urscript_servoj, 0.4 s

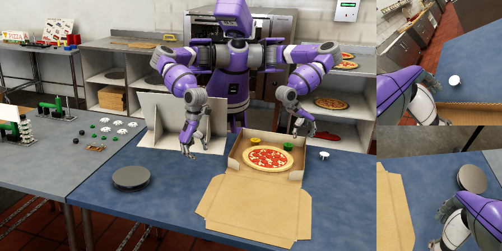R joints 129 42 -122 77 98 -70 108, 585 -259 945, -7 50 -86, 24 -83 -50, 40, tips 15 19 124, 23 74 126, 6 75 125, -10 40 66. L joints 131 36 -127 111 -94 96 -12, 437 235 927, -1 0 -100, 11 -99 0, 60, tips 15 -9 124, 24 -84 126, 7 -85 125, -10 -40 66. Torso joints 442. Base. Camera 1721 -428 1570, -91 10 -41, 11 99 1
servoj([2.2471, 0.7367, -2.1278, 1.3463, 1.7097, -1.2146, 1.8890]) # right
rq_move(148) # right
set_thumb([0.015, 0.019, 0.124]) # right
set_index([0.023, 0.074, 0.126]) # right
set_middle([0.006, 0.075, 0.125]) # right
set_ring([-0.010, 0.040, 0.066]) # right
servoj([2.2930, 0.6210, -2.2210, 1.9404, -1.6447, 1.6759, -0.2113]) # left
rq_move(95) # left
set_thumb([0.015, -0.009, 0.124]) # left
set_index([0.024, -0.084, 0.126]) # left
set_middle([0.007, -0.085, 0.125]) # left
set_ring([-0.010, -0.040, 0.066]) # left
set_torso([0.442])
set_base([0.000, 0.000, 0.0000])

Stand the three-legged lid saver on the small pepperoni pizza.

servoj([2.2432, 0.7356, -2.1284, 1.3430, 1.7102, -1.2128, 1.8869]) # right
rq_move(147) # right
set_thumb([0.015, 0.018, 0.124]) # right
servoj([2.2987, 0.7702, -2.2713, 1.7400, -1.6761, 1.6598, -0.3767]) # left
rq_move(94) # left
set_thumb([0.015, -0.008, 0.124]) # left
set_middle([0.007, -0.084, 0.125]) # left
set_ring([-0.010, -0.040, 0.065]) # left
set_torso([0.443])
set_base([0.000, 0.000, 0.0001])
